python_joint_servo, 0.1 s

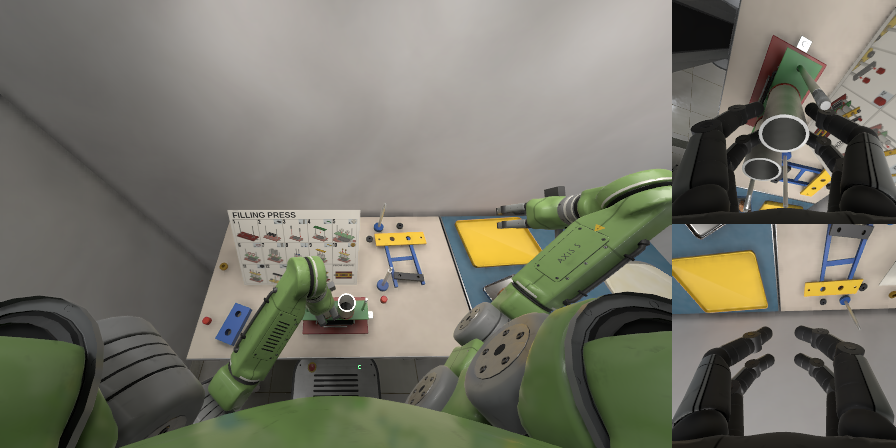R joints 48 -17 80 74 141 151 -7, 440 -461 1197, 50 0 -87, 0 100 0, 24, tips 18 -20 147, 18 20 147, -18 20 146, -18 -20 147. L joints -37 -49 60 104 130 138 9, 279 33 995, 5 -10 -99, 91 41 0, 45, tips 19 31 146, 18 -30 146, -18 -29 146, -18 29 146. Torso joints 837. Base. Camera 103 -2 1672, 56 0 -83, -1 -100 0
right.servo_j([0.844, -0.296, 1.389, 1.297, 2.465, 2.643, -0.122])
right.gripper.move(0.024)
right.move_thumb(0.018, -0.020, 0.147)
right.move_index(0.018, 0.020, 0.147)
right.move_middle(-0.018, 0.020, 0.146)
right.move_ring(-0.018, -0.020, 0.147)
left.servo_j([-0.638, -0.864, 1.043, 1.807, 2.275, 2.417, 0.156])
left.gripper.move(0.045)
left.move_thumb(0.019, 0.031, 0.146)
left.move_index(0.018, -0.030, 0.146)
left.move_middle(-0.018, -0.029, 0.146)
left.move_ring(-0.018, 0.029, 0.146)
torso.move(0.837)
base.move(0.000, 0.000, 0.000)

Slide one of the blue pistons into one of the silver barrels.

right.gripper.move(0.025)
right.move_middle(-0.018, 0.020, 0.147)
left.gripper.move(0.049)
left.move_thumb(0.019, 0.032, 0.147)
left.move_index(0.018, -0.033, 0.147)
left.move_middle(-0.018, -0.032, 0.147)
left.move_ring(-0.018, 0.031, 0.147)
